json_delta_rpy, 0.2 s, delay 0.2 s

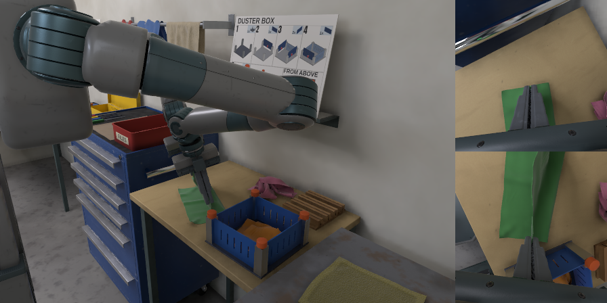R 440 -70 925, 24 -7 -97, 93 -28 25, 2. L 505 146 924, 31 18 -93, 93 -28 26, 2. Base. Camera -32 -847 1428, 54 77 -36, 82 -57 1

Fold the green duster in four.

{"right": {"position": {"x": -8.8, "y": 2.6, "z": -12.4}, "rotation": {"roll": -0.7, "pitch": -2.0, "yaw": 0.0}, "grip": 0.00}, "left": {"position": {"x": -8.0, "y": 2.0, "z": -11.6}, "rotation": {"roll": -0.7, "pitch": -1.4, "yaw": -0.4}, "grip": 0.00}}
